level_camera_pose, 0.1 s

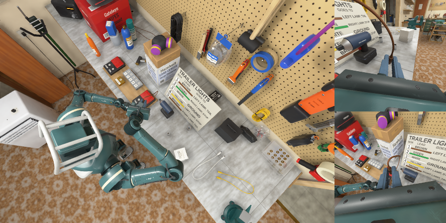R -131 852 344, 14 55 82, 98 2 -18, 10. L -175 1175 366, 89 18 -43, -46 24 -85, 11. Base. Camera 1274, 0 95 32, 100 0 0
R467713336514555582598502482010 L456794341589518457454524415011 B500500500

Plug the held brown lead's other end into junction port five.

R465716339512556582599502484000 L452790349594509466465529411000
